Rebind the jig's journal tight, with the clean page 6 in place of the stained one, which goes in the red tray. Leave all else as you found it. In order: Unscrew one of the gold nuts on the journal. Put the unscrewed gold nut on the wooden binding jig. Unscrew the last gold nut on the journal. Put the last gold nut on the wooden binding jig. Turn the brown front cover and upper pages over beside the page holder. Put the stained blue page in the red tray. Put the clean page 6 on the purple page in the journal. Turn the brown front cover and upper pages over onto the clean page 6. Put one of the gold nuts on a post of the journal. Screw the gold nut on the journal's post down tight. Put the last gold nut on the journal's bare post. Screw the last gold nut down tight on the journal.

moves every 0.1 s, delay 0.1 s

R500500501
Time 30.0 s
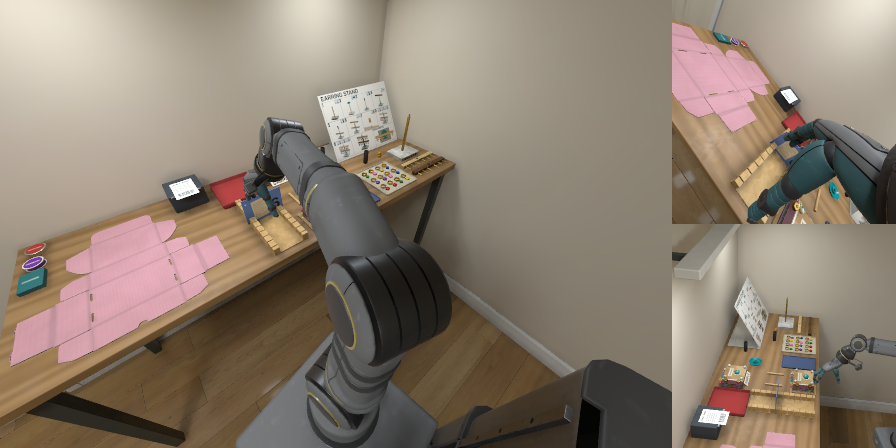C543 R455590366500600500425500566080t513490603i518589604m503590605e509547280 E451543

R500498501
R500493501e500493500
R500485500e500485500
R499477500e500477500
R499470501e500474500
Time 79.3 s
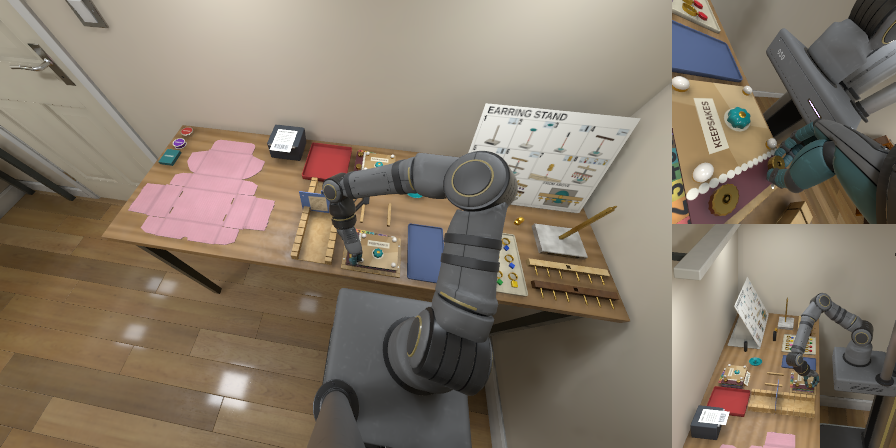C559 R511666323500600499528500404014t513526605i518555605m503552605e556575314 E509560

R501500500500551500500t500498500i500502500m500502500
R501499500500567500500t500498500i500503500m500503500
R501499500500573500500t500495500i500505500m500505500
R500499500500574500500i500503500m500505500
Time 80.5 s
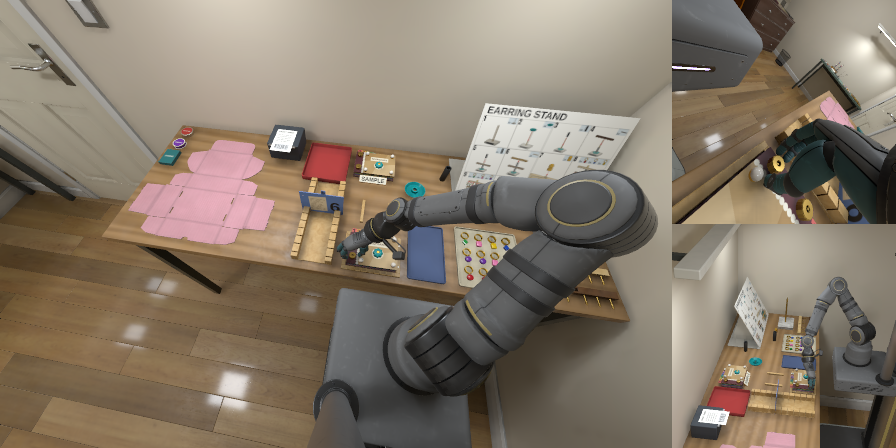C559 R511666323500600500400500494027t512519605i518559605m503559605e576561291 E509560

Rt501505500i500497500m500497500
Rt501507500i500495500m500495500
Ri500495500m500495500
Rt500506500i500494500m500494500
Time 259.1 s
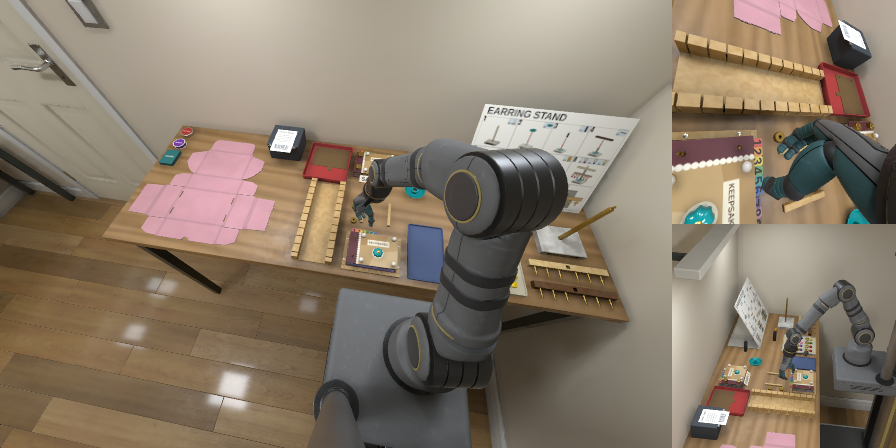C559 R522659349523591466446541574035t513515604i518564605m503564605e542551292 E509560

R494501505506462507500
R495501505505462508500
R495500505504462509500
R495501505504462509500
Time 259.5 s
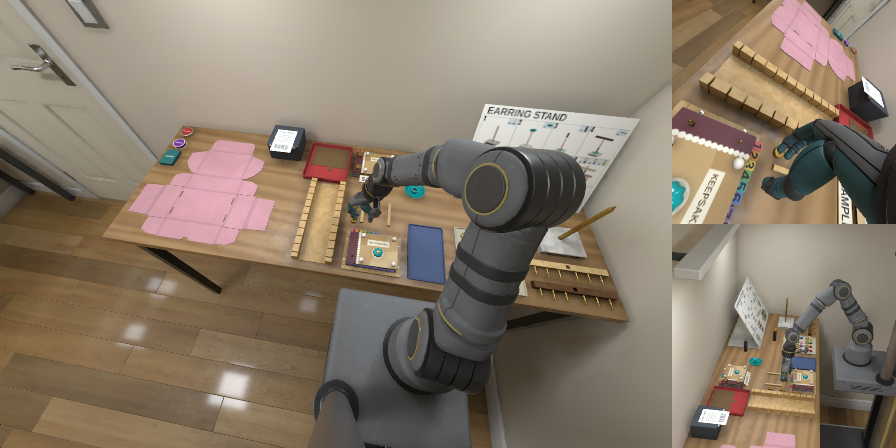C559 R520659351527595484416531545036t513515604i518564605m503564605e549553295 E509560

R495501506503462509500
R496501506502462509500
R496501506500462509500
R496501506499463509500
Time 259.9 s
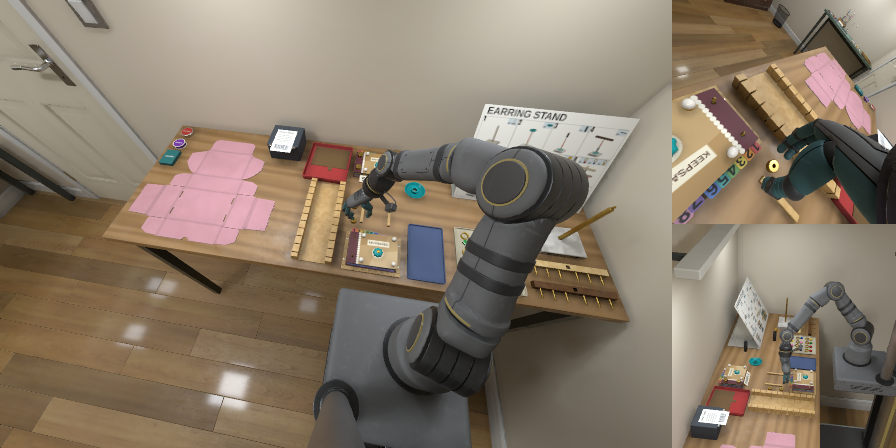C559 R517660354520598498402521504036t513515604i518564605m503564605e558559300 E509560

R496501506498463509500
R496501507497463509500
R496501507497462509500
R496503507496463508500
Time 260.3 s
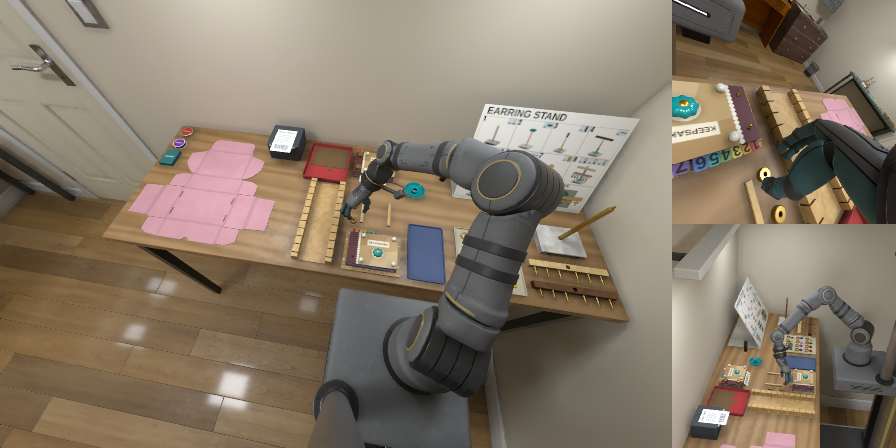C559 R515660356508600503411508456036t513515604i518564605m503564605e563571309 E509560

R496510505497469507500
R497517504497476505500
R499521502498486503500
R500520501
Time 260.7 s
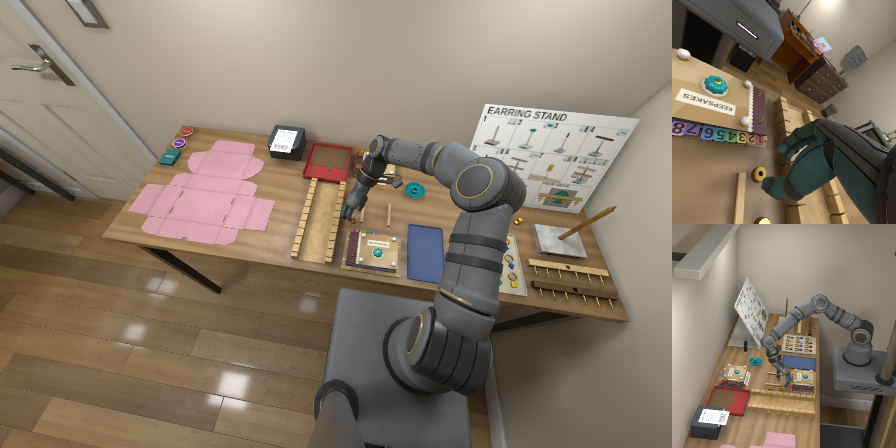C559 R514664358501600501428501431036t513515604i518564605m503564605e561579315 E509560

R500513500
R500507500
hold
R501500500
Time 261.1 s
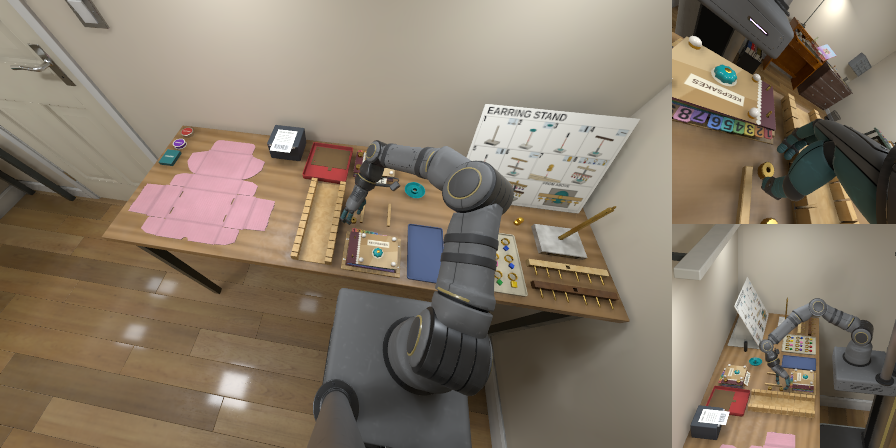C559 R514668358500600500430500428036t513515604i518564605m503564605e560584317 E509560

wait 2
R501501500
R501504501
R501506501
R501507501
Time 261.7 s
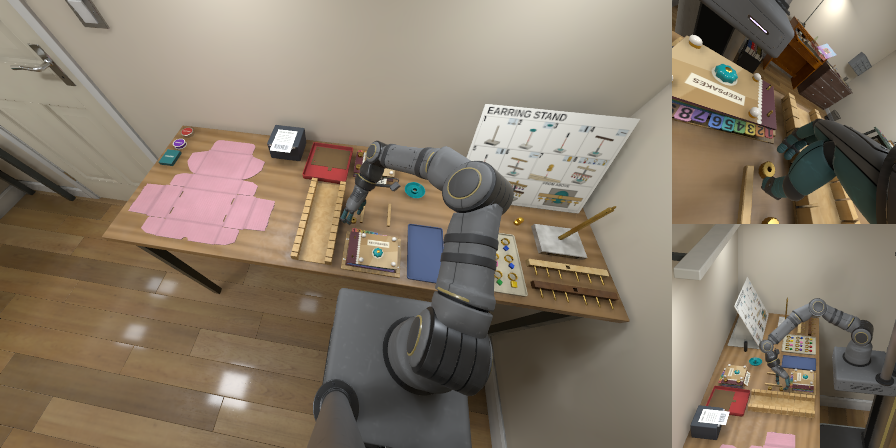C559 R514669358500600500430500429036t513515604i518564605m503564605e560585317 E509560

R501507500
R501507500
R501507500
R501506500
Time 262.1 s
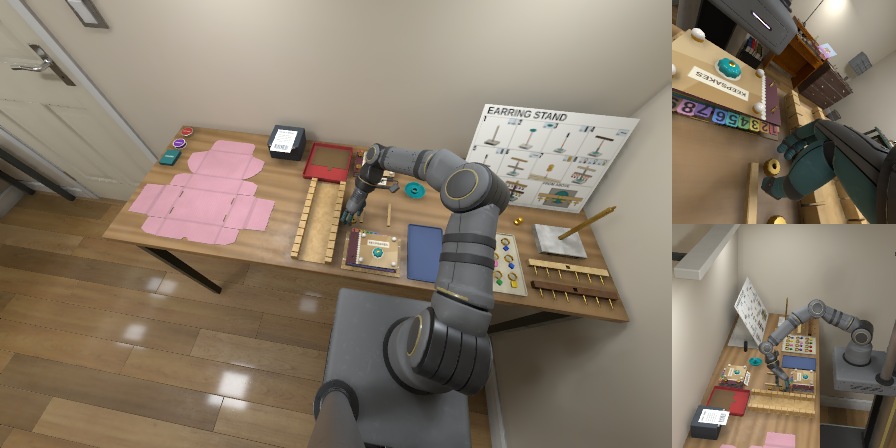C559 R514671358500600500430500429036t513515604i518564605m503564605e560586318 E509560

R500504500
R500502500
hold
hold
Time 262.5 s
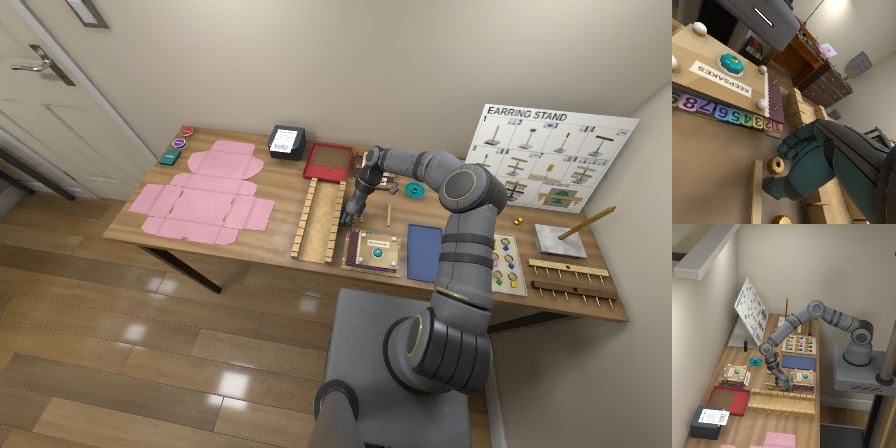C559 R514673358500600500430500429035t513515604i518564605m503564605e560587318 E509560

hold
Rt500504500i500495500m500496500
hold
Ri500495500m500496500
Rt500503500i500494500m500496500
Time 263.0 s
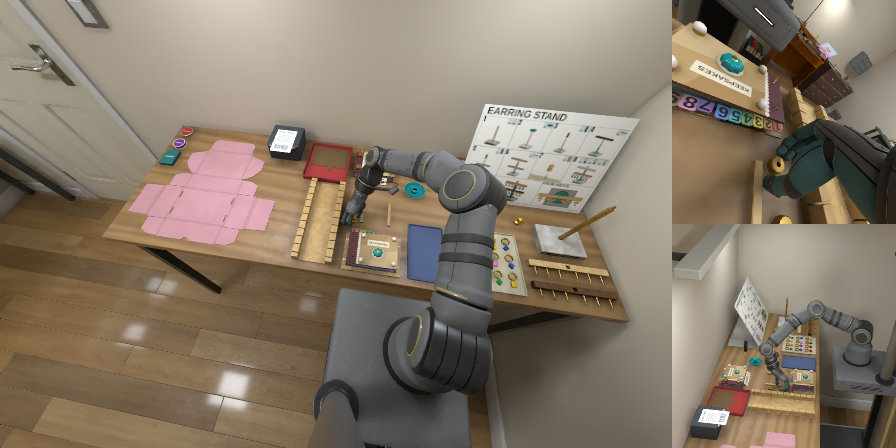C559 R514673358500600500430500429029t513518604i518560605m503561605e560587318 E509560

Rt500503500i500495500m500496500
Rt500503500i500494500m500496500
Rt500503500i500494500m500496500
Rt500503500i500494499m500496500
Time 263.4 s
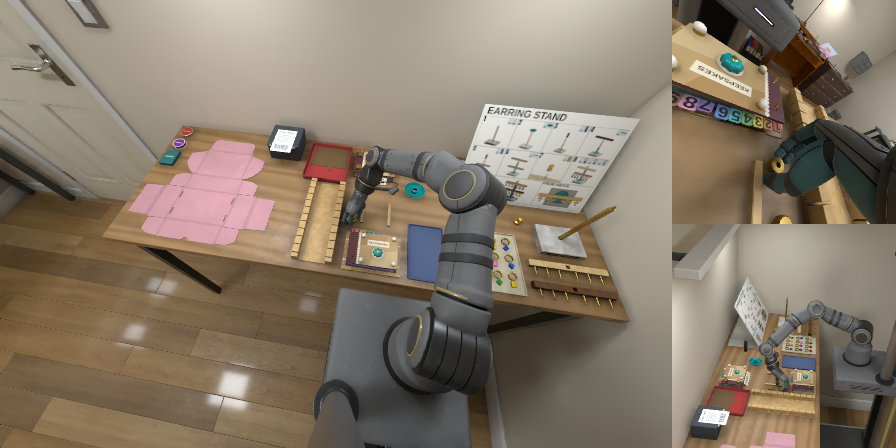C559 R514673358500600500430500429021t513521604i518554606m503556605e560587318 E509560

Rt499504500m500496500
Rt500499500i500500499m500496500
Rt500499500m500496500
Rm500496500
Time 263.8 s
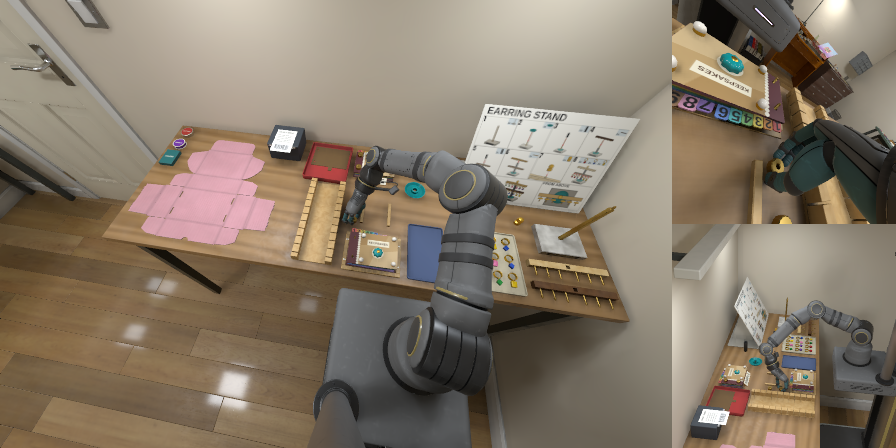C559 R514673358500600500430500429018t513521605i518552605m503551605e560587318 E509560

Ri500501500m500496500
Rt500502500m500501500
Rt500508498i500498499m500499499
Rt501511498i499496499
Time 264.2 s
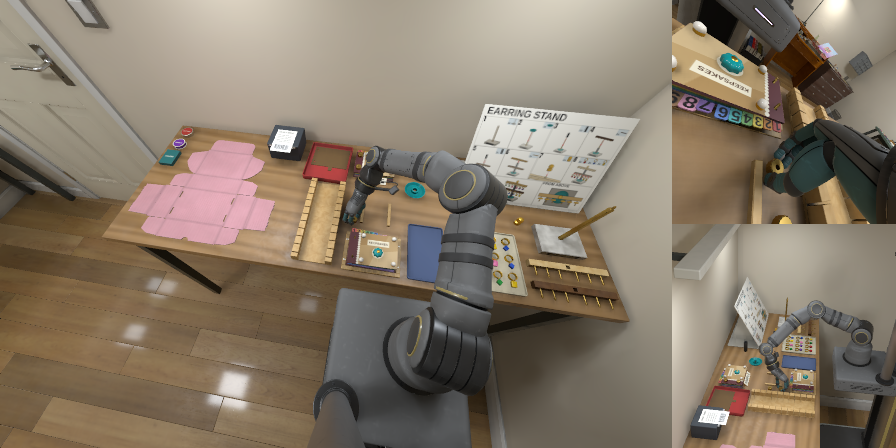C559 R514673358500600500430500429017t513521605i518552605m503550605e560587318 E509560

Rt500507499
Rt500507498i500496499m500496498
Rt500508498i500494498
Rt500509497
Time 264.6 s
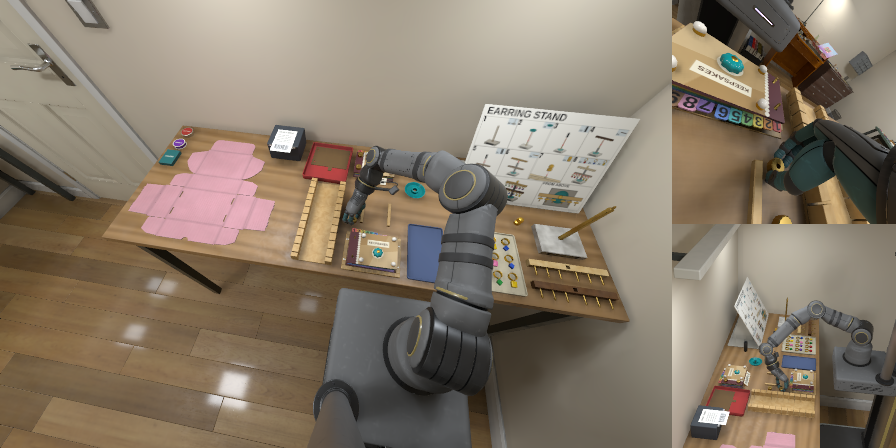C559 R514673358500600500430500429014t513524604i518552605m503550605e560587318 E509560

Rt500510498m501495499
hold
R501495500500499500500i500494498m501495498
R501488500500498500500t501511497
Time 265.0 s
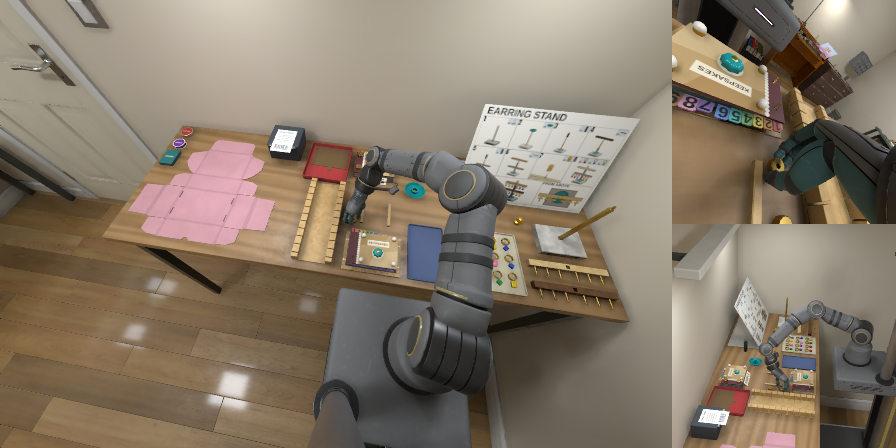C559 R514673358500600500430500429014t513524604i518551605m504550605e560587318 E509560

R501477499500494500500
R500465498500490500500t501512497m500495498
R500464495500482500500i499493498
R500473491500474500500
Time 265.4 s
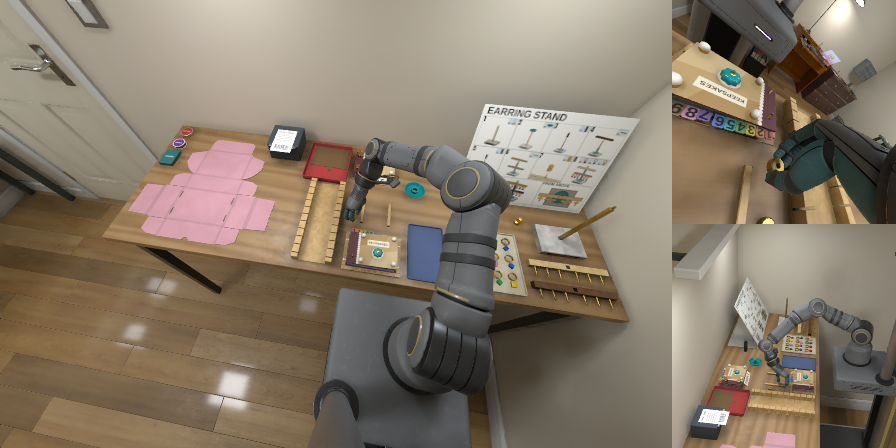C559 R514663358500600500438500422014t513524604i518551604m504550605e559582317 E509560

R500487487500466500500t501513496
R501495485500462500500m500494497
R501499484500461500500i499492497
R501500484500461500500t501513496
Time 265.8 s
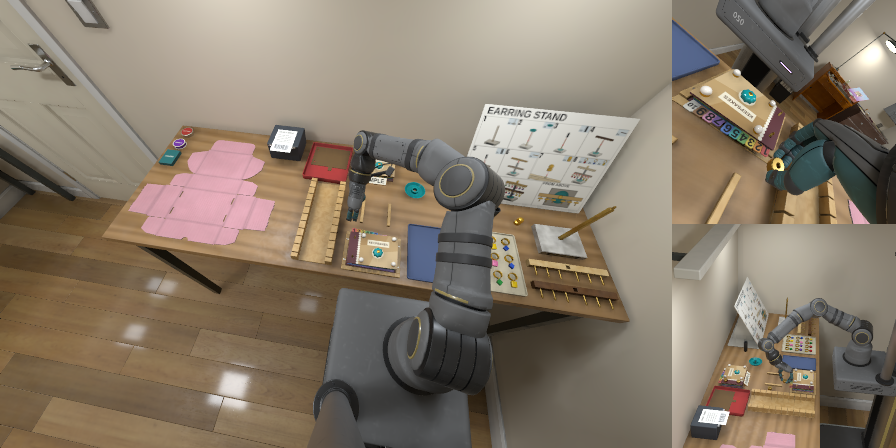C559 R514660354500600501470501405014t513524604i518551605m503550605e555581317 E509560

R500500484500461499500
R500499484500461499500
R500499484500461499500
R501500483499462500500
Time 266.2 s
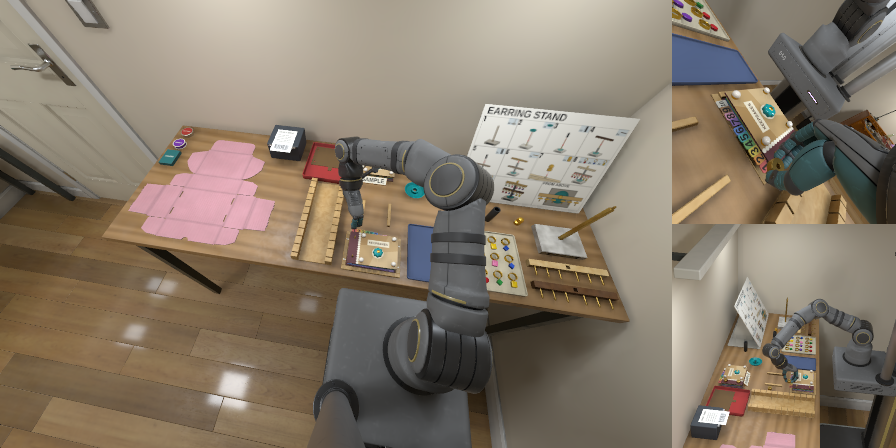C559 R514660347500600501521501402013t513524604i517551604m503549605e549579317 E509560

R501500484500462500500e494492496
R501500484500462500500
R501499485500463500500
R501499486500467500500
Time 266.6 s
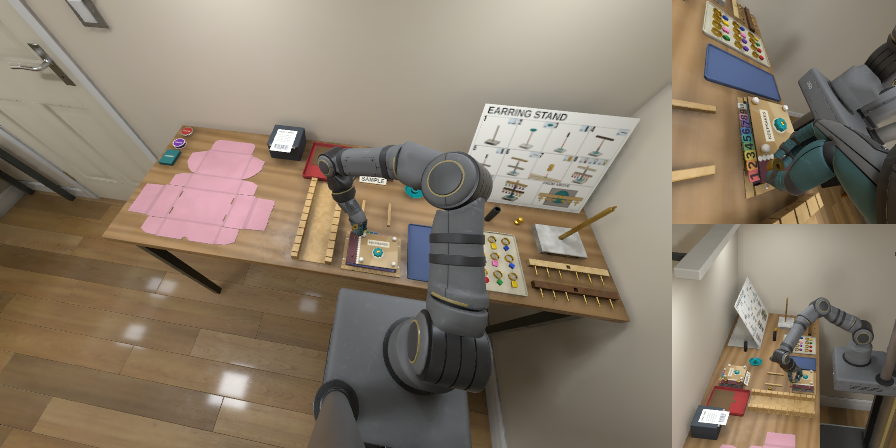C559 R514660343500600501558501418013t513524604i517551604m503549605e548577316 E509560

R501501489500474500500
R500504493500482500500e500499500
R500506496500490500500
hold
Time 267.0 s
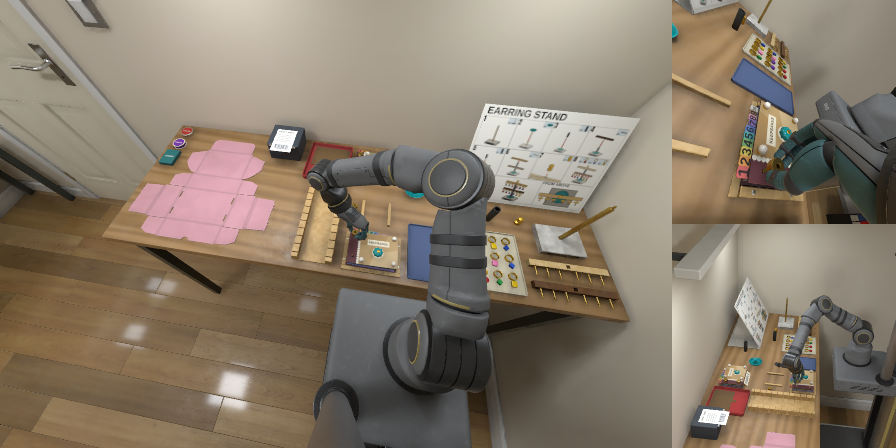C559 R514661339500600500580500440013t513524604i517551604m503549605e547574315 E509560

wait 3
R501500500
R502501500499500500500
R503502500
R503503500
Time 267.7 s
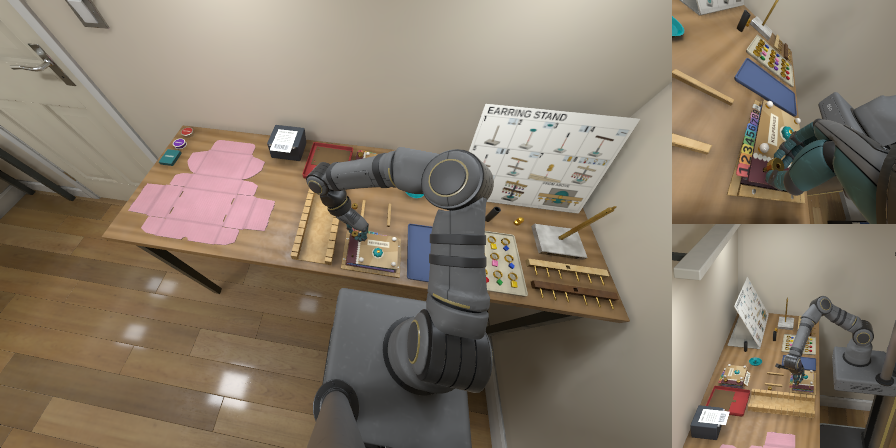C559 R514662339500600500581500441013t513524604i517551604m503549605e547575315 E509560

R502503500
R501503500
R500504500
R501504500
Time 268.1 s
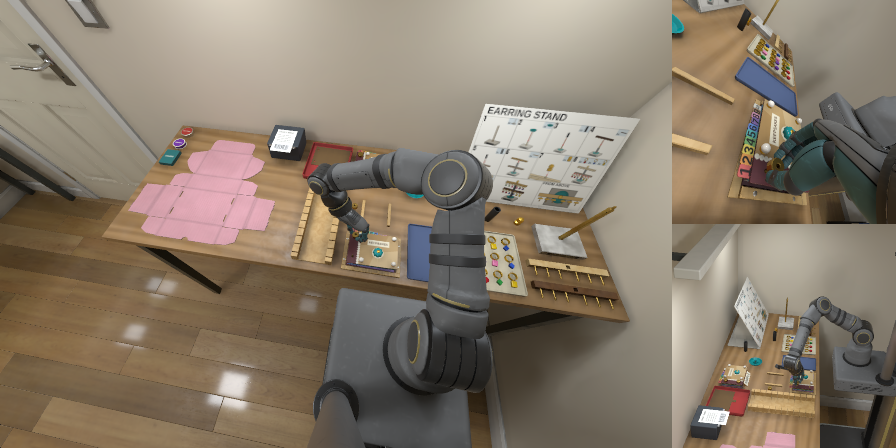C559 R515663339500600499581500441013t513524604i517551604m503549605e547576316 E509560

R501504500
R501503500
R501503500
hold
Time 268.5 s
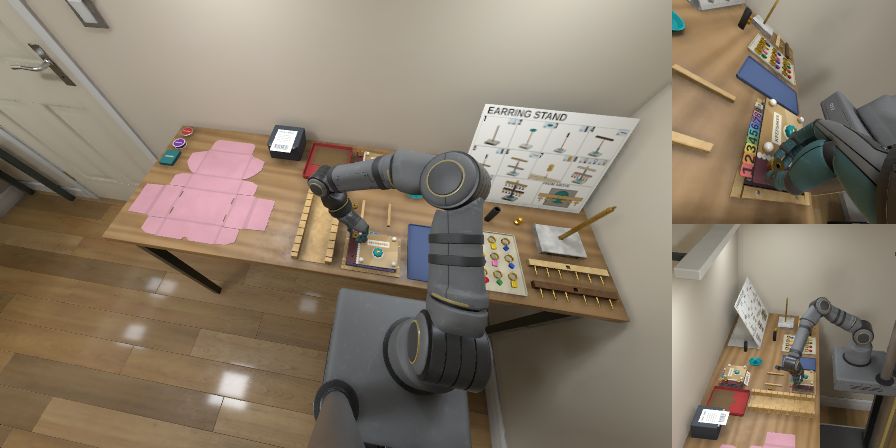C559 R515665339500600500581500441013t513524604i517551604m503549605e547577316 E509560

R501502500
Rt500514496
hold
hold
R501500500500525500500
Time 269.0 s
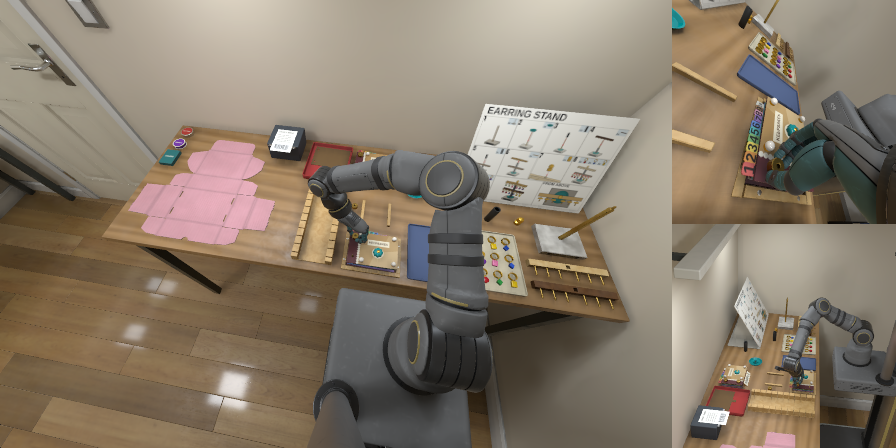C559 R515666339500600500581500441013t513524604i517551604m503549605e547577316 E509560

R501500500500550499500
R501500500500571499500e524511502
R501500500500575500500
R501500500500577500500
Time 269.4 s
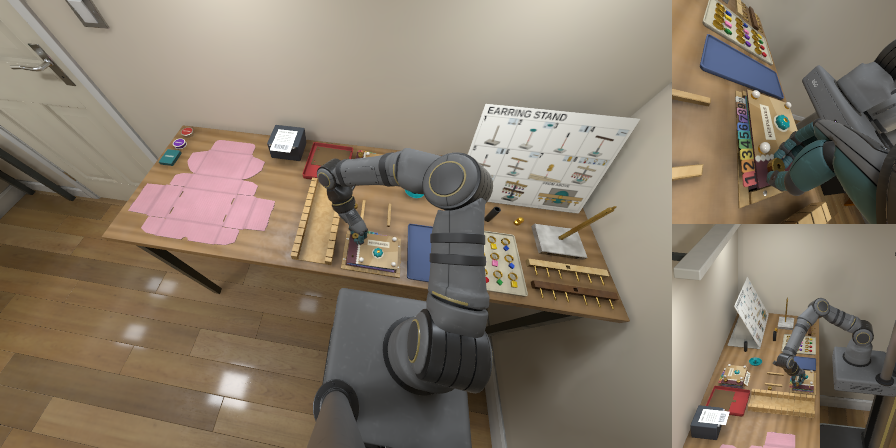C559 R515666339500600500547500412013t511524604i517551604m503550605e550579317 E509560

R501500501500577500500
R501500501500577500500
R501500501500572500500
R501500501500552500500
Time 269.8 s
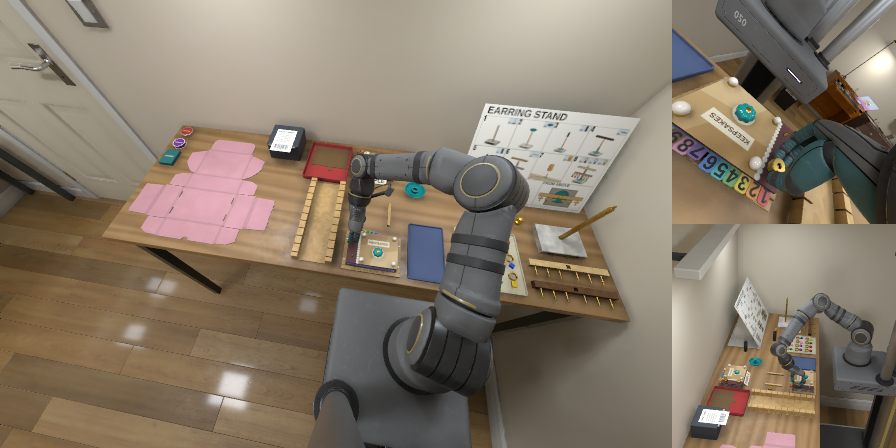C559 R514665339501600500450500413013t511524604i517551604m503550605e566574310 E509560

hold
Rt504513496
R502500501
hold
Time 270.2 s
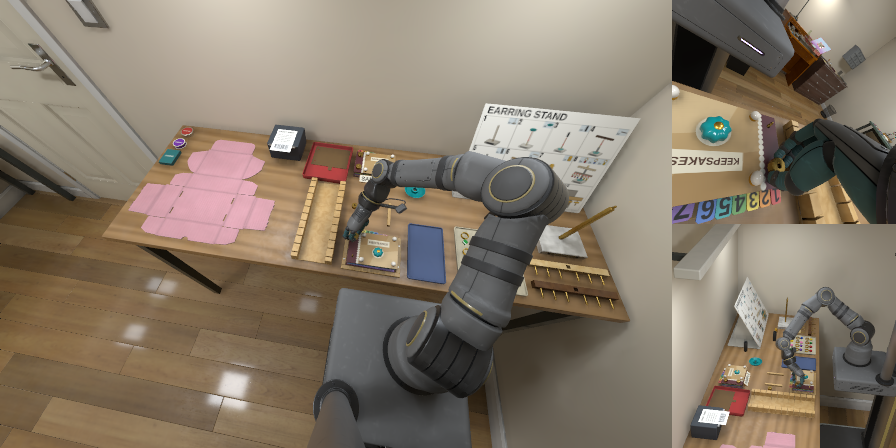C559 R514665339501600499424500435013t511525604i518551605m503551605e569572307 E509560

Rt502509497i500493498m500495498
R501500500500497500500t500503499i500498499m500498499
R501500500501491500500t500499500i500501500m500501500
R500500500501471500500t500499500m500501500
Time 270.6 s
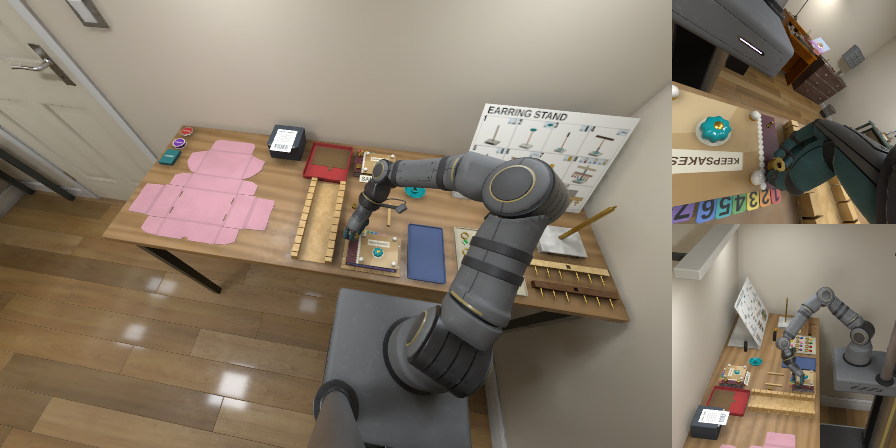C559 R514665339500600499424500435014t512524604i518552605m503551605e569572307 E509560

R499500500501449500500t500498500i500502500m500502500
R499500500500433500500t500497500i500502500m500502500
R499500500499427500500t499496500i500504500m500504500
R500500500499426499500i500502500
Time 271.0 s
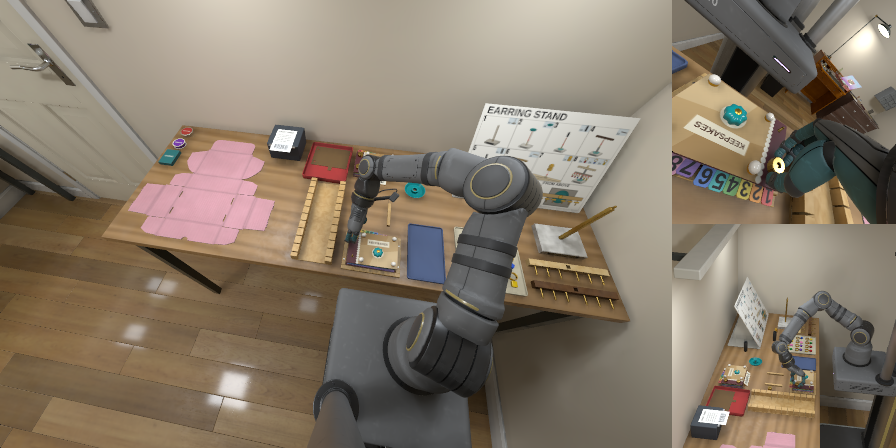C559 R514665339500600500462500407019t512522604i518554605m503553605e562577313 E509560

R500499500500425499500t500499500i500502500m500505500
R500499500500425500500t501500500i500502500m501504500
R500499500500429500500
R500499500500450500500
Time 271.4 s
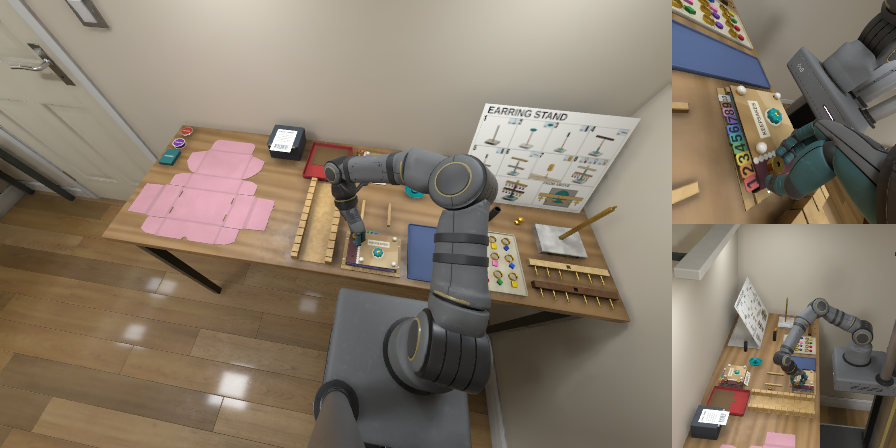C559 R514666339500600500547500412025t511520604i518557605m503558605e551579317 E509560

R500499500500474499500
Ri500501501
hold
R501499500500500500500
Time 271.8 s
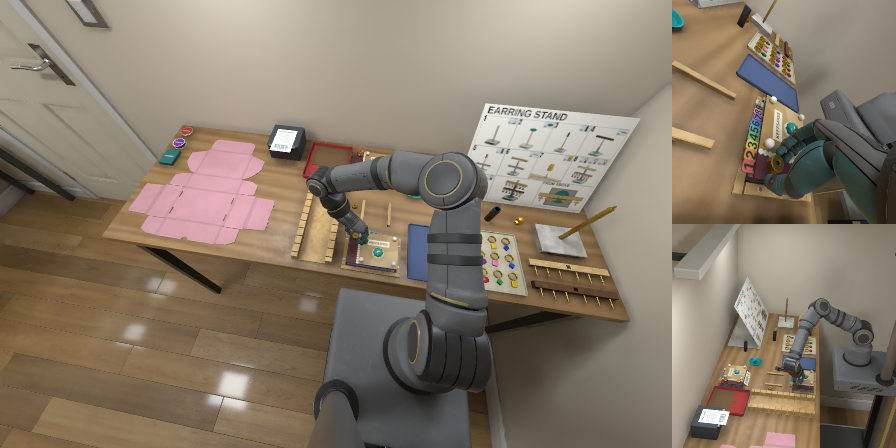C559 R514665339501600500580499440027t512520604i518559606m504559605e547577317 E509560

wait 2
R501500500t501502501i500496500m500497500
Rt501504501i500493500m500495500
Rm500495500
Rt500505500i500493500m500495500
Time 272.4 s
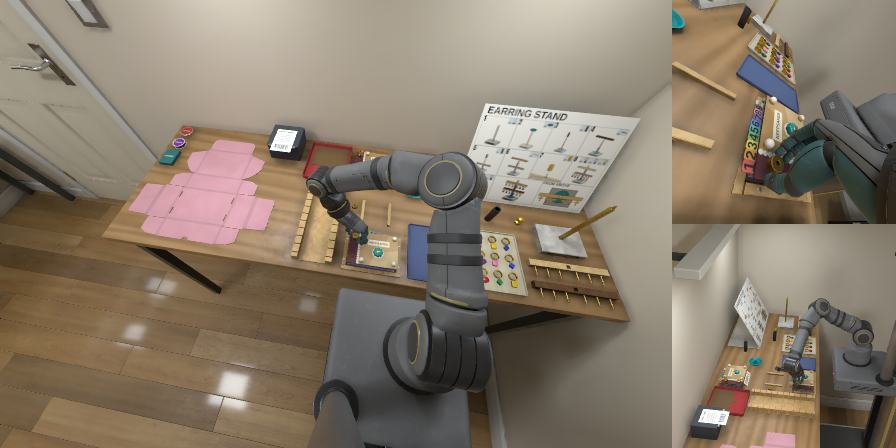C559 R514665339501600500580499440021t513522605i518555606m504556605e547577317 E509560

Rt500506500i500498499m500495500
Rt500504500m500495500
Rt500501499m500495500
Rt500505499i500495499m500499500
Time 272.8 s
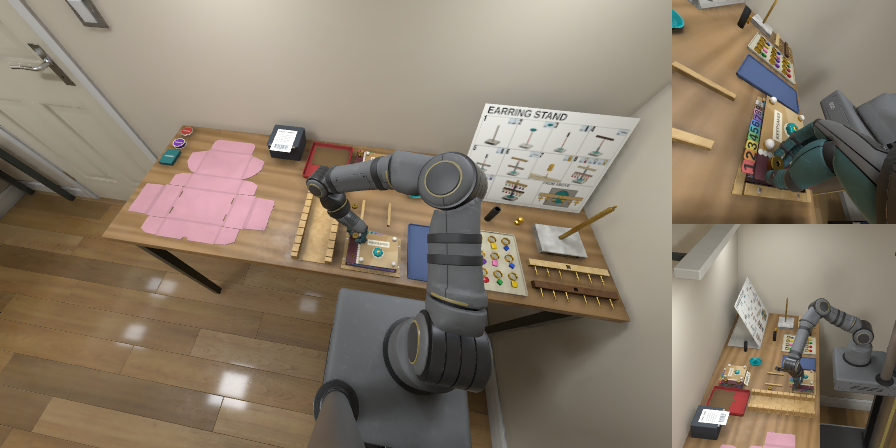C559 R514665339501600500580499440015t513524605i518554606m504551606e547577317 E509560

Rt501511497i499491498m500498498
Rt501514496i499490497m500497498
R501499500500504500500
R501499500501525500500
R501500500501549500500
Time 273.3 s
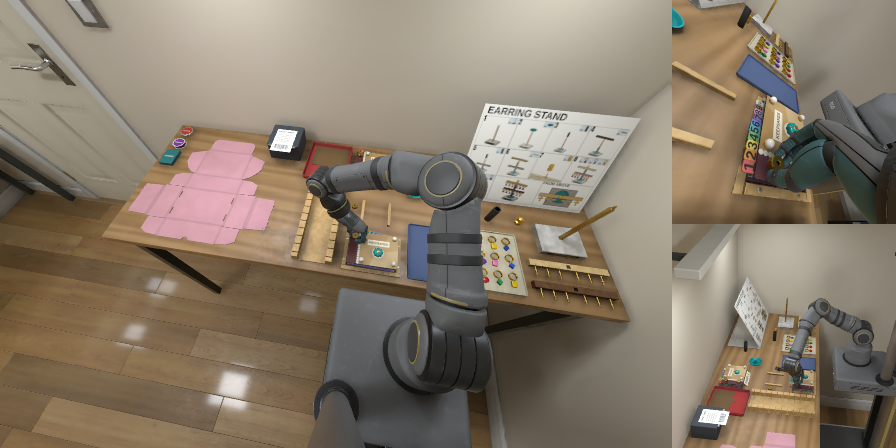C559 R514665339501600500580499440013t512526605i518553606m503551605e547577317 E509560

R501500500501568500500t502513496i500490497
R501500500500574501500t503514496m500496498
R501499500500576501500t503516495i499489497
R501499500500576501500i499489496m500496498
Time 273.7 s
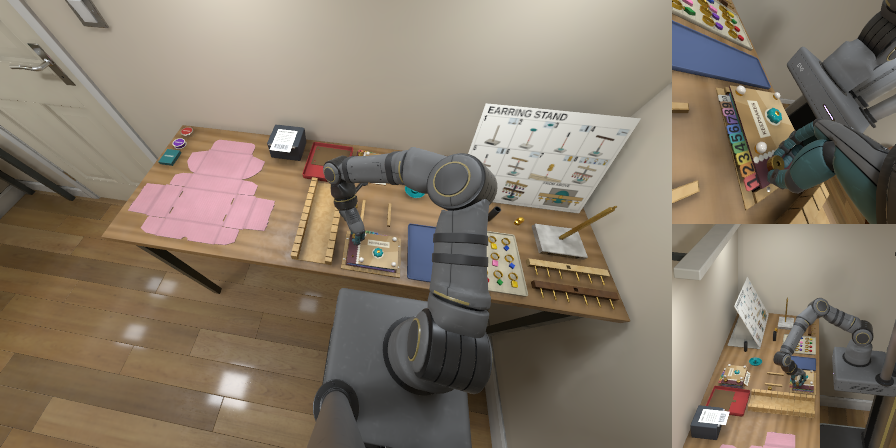C559 R514666339501600501515500401013t511526605i519553605m503550605e556579316 E509560

R501499500500577500500t504517494
R501499500500572500500i499488496
R501499500500552501500t505517495
R501499499500527501500
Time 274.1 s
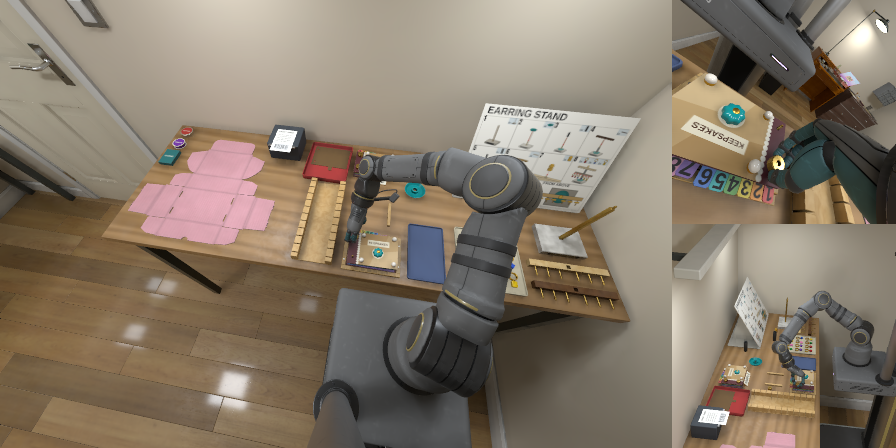C559 R514666339501600500434501425012t511526604i519553606m503550605e567573308 E509560

hold
hold
hold
R501499500500500500500
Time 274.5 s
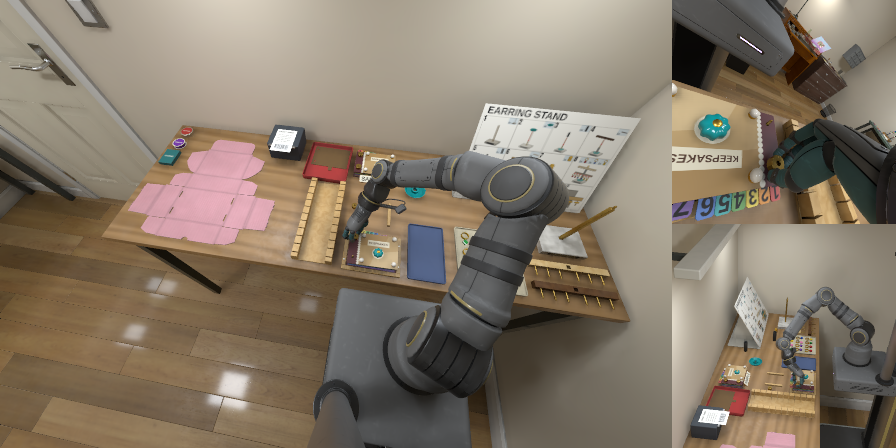C559 R514666339501600500424500435012t511526605i519553606m503550605e568572307 E509560

Rt504512496i499491497m500497499
R501499500500498500500t501504499i499497499m500499500
R500499499500491500500t500499500i500501500m500501500
R500499499500471500500t500499500i500501500m500501500
R500500499500449500500t500498500i500502500m500502500
R500500500500433500500t500498500i500502500m500503500
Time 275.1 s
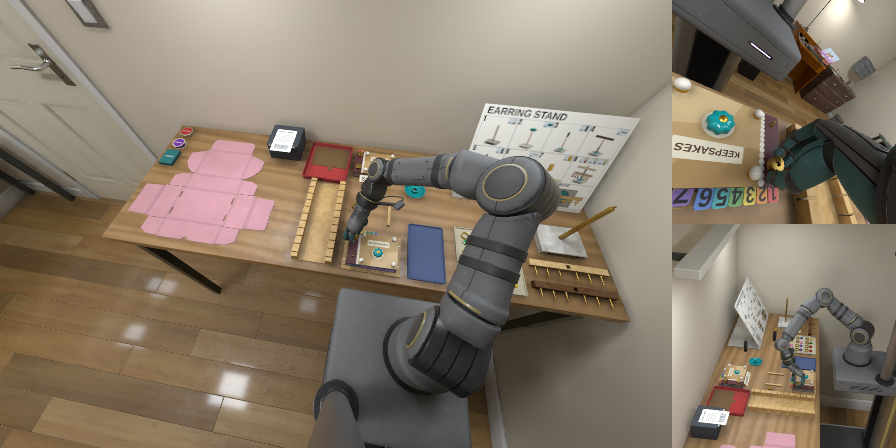C559 R514665339500600500437500422016t511524605i519555606m503551605e567573309 E509560

R500500501500427500500t500495500i500505500m500506500
R501499501500426500500t501495500m500506500
R501499500500426499500
R501499500500426499500t501499499i499501499m501503500
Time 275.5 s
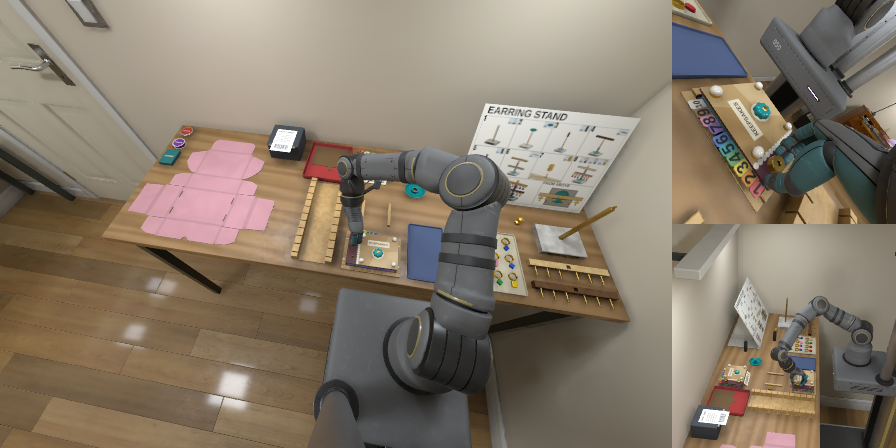C559 R514666339499600500516500401026t512519605i519559606m503557605e556579316 E509560

R500499500500430499500
R500499500500450499500
R500500500500473499500
R501500500
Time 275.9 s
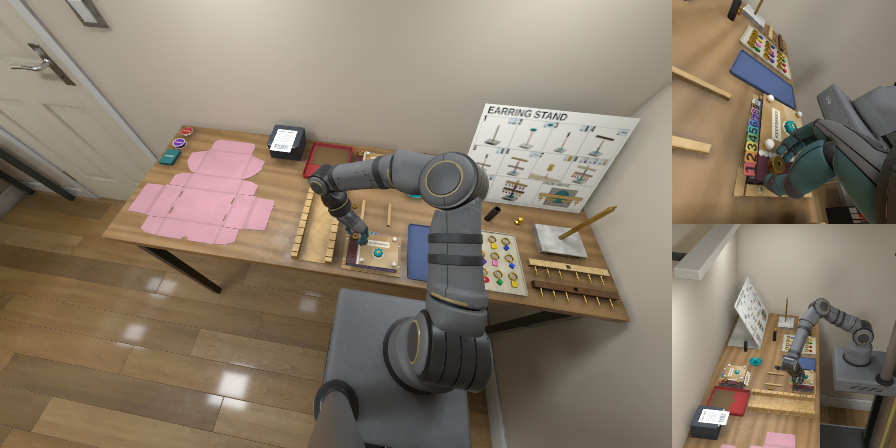C559 R514665339500600500580500439027t512519604i518560605m504559605e547577317 E509560

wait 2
Rt500502500i500499500m500498500
Rt500504500i500497500m500496500
Rm500496500
Rt500503500i500497500m500496500
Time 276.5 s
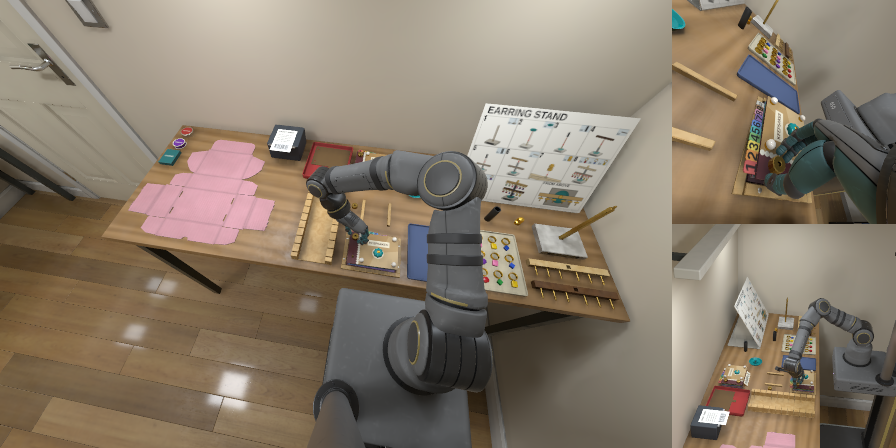C559 R514666339501600500581499441023t512521604i518558605m504557605e546577316 E509560

Rt500503500i500497500m500496500
Ri500497500m500496500
Rt500503500i500497500m500498500
Ri500496500m500501500
Ri500499500m500499500
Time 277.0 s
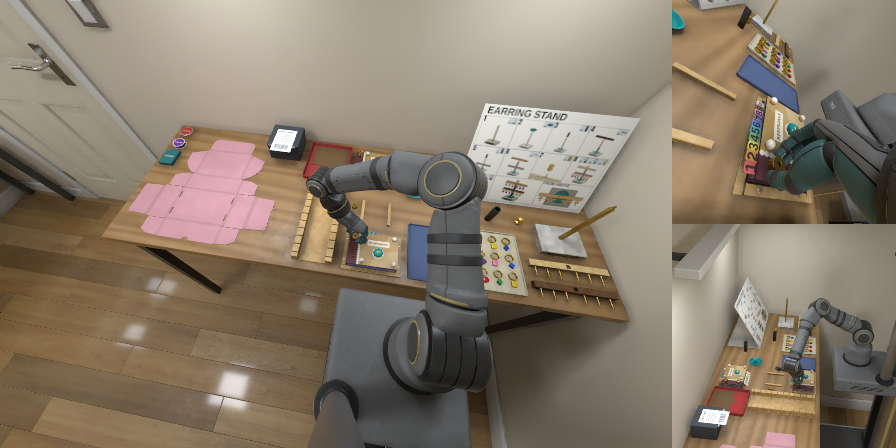C559 R514665339501600500580499441017t513525604i518554605m504554605e546577316 E509560

Rt501507498i500496499m500496499
R500500500500504501500t501509497i500495498m500495498
R501500500500525501500t501507498i500496498m500496498
R501500500500549501500t501507498i499495498
R501499500500568500500e525509502
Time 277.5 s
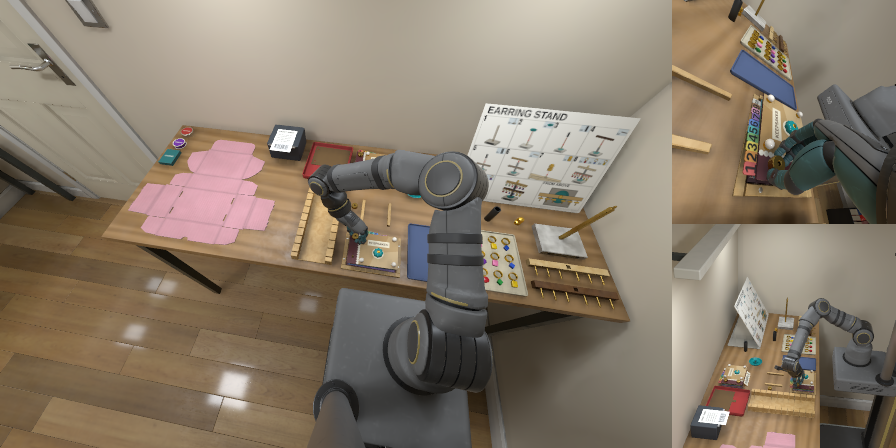C559 R514666339500600500571500430014t513526604i518554605m504552605e547577317 E509560

R501499500500575500500t501508498i499495499
R500499500500576500500
R500499500500576500500
R500499500500576500500t500508498
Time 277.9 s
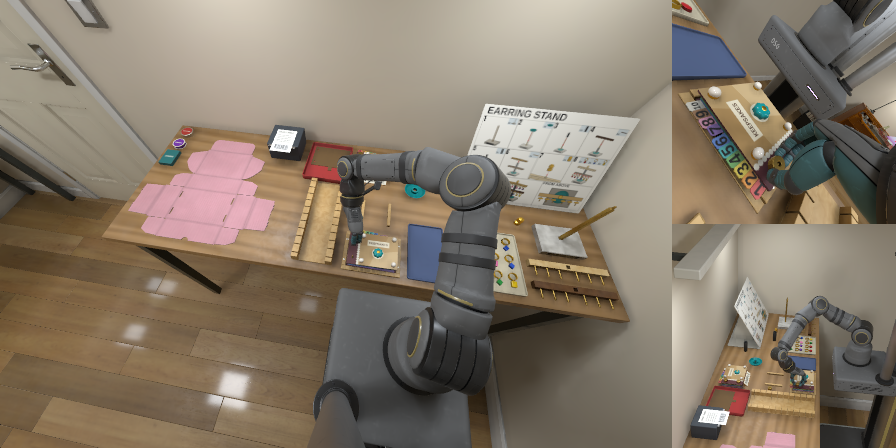C559 R514666339501600501492501400014t513526604i518554605m504552605e556579316 E509560

R501499500500572501500
R501499500500551501500
hold
R500499500499508500500t501510497i500494498m500496499
